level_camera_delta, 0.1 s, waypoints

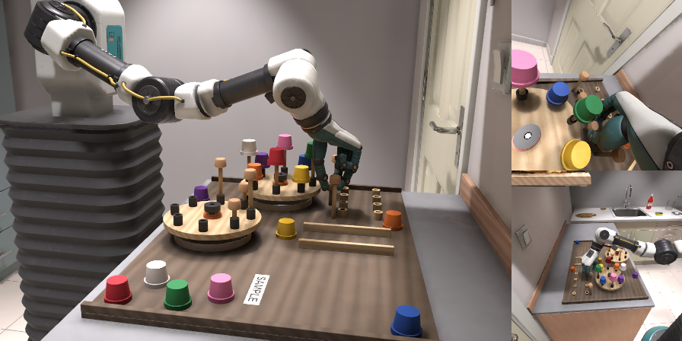R 152 287 964, 0 100 1, 86 0 51, 12, tips 15 31 124, 23 59 125, 6 58 126, -10 40 63, -21 39 56. Base. Camera 350, 0 26 96, 100 0 0

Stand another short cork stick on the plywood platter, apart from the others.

R470433480500500500488t500509498i499496499m501496498r500500496l500500496 B500500500
